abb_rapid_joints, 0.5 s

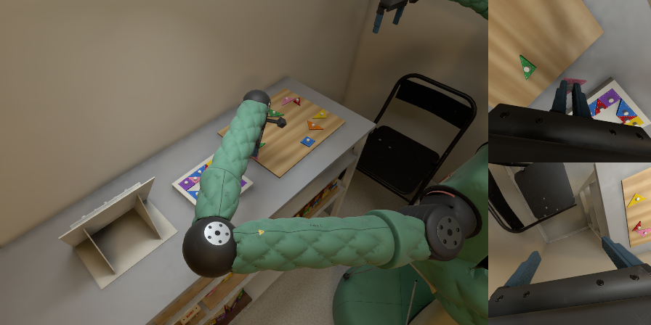R joints 120 55 -92 103 -68 108 -129, 698 -324 307, 0 0 -100, 0 100 0, 110. L joints 127 66 -121 122 103 -85 93, 630 359 74, 0 1 -100, -67 74 0, 11. Torso joints 454. Camera 5 847 912, 54 -38 -75, -58 -81 -1
T_ROB_R: MoveAbsJ [119.9,55.4,-91.7,102.7,-68.0,108.0,-129.4], vmax, fine, tool0;
T_ROB_R: g_MoveTo 110.0;
T_ROB_L: MoveAbsJ [126.8,65.9,-120.9,121.6,103.3,-85.4,93.1], vmax, fine, tool0;
T_ROB_L: g_MoveTo 10.8;
Set_torso [454.3];

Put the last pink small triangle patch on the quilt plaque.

T_ROB_R: MoveAbsJ [119.9,55.3,-91.7,102.7,-68.0,108.0,-129.4], vmax, fine, tool0;
T_ROB_L: MoveAbsJ [129.6,72.5,-122.8,121.8,102.0,-88.5,108.9], vmax, fine, tool0;
T_ROB_L: g_MoveTo 8.8;
